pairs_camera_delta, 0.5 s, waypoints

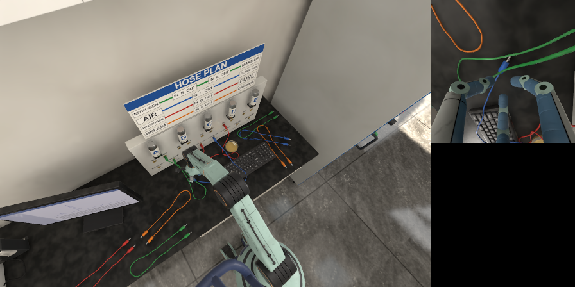R -127 192 1185, -2 54 84, 24 -81 53, 33, tips 0 -25 147, 21 12 146, -21 12 146. Base. Camera 1216, 1 -46 -89

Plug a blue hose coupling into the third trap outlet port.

position x=+60 y=+19 z=-3 grip=-1 thumb thumb_x=+0 thumb_y=-1 thumb_z=+0 index index_x=-1 index_y=+0 index_z=+0 middle middle_x=+1 middle_y=+0 middle_z=+0 | base forward=+0 left=+0 turn_left=+0.0
